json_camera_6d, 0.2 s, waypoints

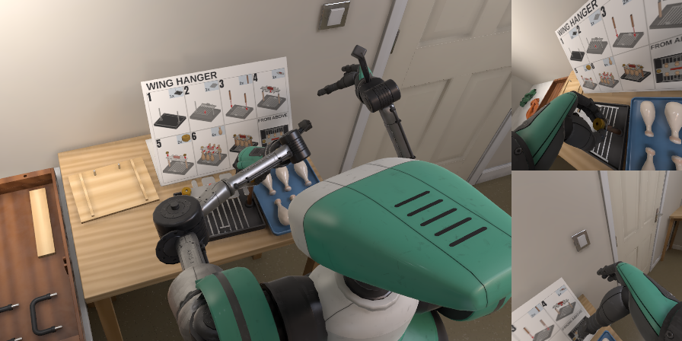R 200 -227 1306, -66 3 76, 61 -56 55, 96, tips 15 -12 123, 21 106 124, 4 106 125, -13 107 122, -28 104 102. L -8 17 1353, -7 64 76, 86 43 -28, 19, tips 15 -30 124, 23 -64 125, 6 -65 125, -10 -40 66, -22 -39 59. Base. Camera 1166, 8 -65 -76
{"right": {"position": [0.200, -0.227, 1.306], "rotation": [-0.440, -0.825, -0.353, 0.614, -0.564, 0.552], "gripper": 0.096, "thumb": [0.015, -0.012, 0.123], "index": [0.021, 0.106, 0.124], "middle": [0.004, 0.106, 0.125], "ring": [-0.013, 0.107, 0.122], "little": [-0.028, 0.104, 0.102]}, "left": {"position": [-0.008, 0.017, 1.353], "rotation": [0.502, -0.635, 0.587, 0.862, 0.426, -0.276], "gripper": 0.019, "thumb": [0.015, -0.030, 0.124], "index": [0.023, -0.064, 0.125], "middle": [0.006, -0.065, 0.125], "ring": [-0.010, -0.040, 0.066], "little": [-0.022, -0.039, 0.059]}, "base": [0.000, 0.000, 0.000]}

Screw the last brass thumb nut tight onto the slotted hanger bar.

{"right": {"position": [0.199, -0.226, 1.305], "rotation": [-0.445, -0.826, -0.346, 0.614, -0.563, 0.554], "gripper": 0.096, "thumb": [0.015, -0.012, 0.123], "index": [0.021, 0.106, 0.124], "middle": [0.004, 0.106, 0.125], "ring": [-0.013, 0.107, 0.122], "little": [-0.028, 0.104, 0.102]}, "left": {"position": [-0.010, 0.017, 1.352], "rotation": [0.833, -0.373, 0.409, 0.547, 0.664, -0.509], "gripper": 0.002, "thumb": [0.016, -0.041, 0.121], "index": [0.023, -0.060, 0.124], "middle": [0.006, -0.059, 0.123], "ring": [-0.010, -0.041, 0.063], "little": [-0.021, -0.039, 0.057]}, "base": [0.000, 0.000, 0.000]}
